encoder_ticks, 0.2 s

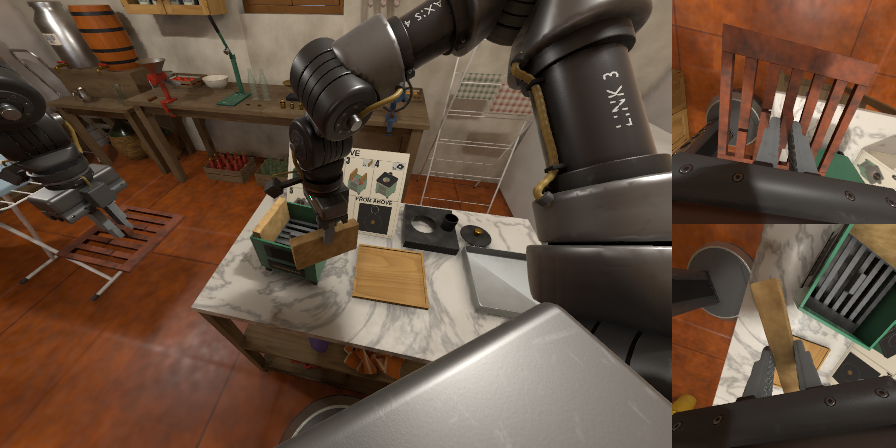R joints 132 17 -120 122 -56 26 -80, 432 -133 275, 0 0 -100, 100 3 0, 24. L joints 124 23 -127 83 -72 34 20, 594 264 292, 0 0 -100, 82 -58 0, 12. Torso joints 778. Base. Head -23 46. Camera 127 -31 635, 64 -27 -72, -38 -92 0
3545,2243,688,3436,1410,2340,1141,24,3458,2305,606,2989,1226,2430,2273,12,778,0,0,2048,1792,2570

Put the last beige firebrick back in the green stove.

3548,2238,665,3386,1410,2361,991,0,3462,2306,607,2993,1224,2431,2275,0,779,0,0,2048,1793,2570
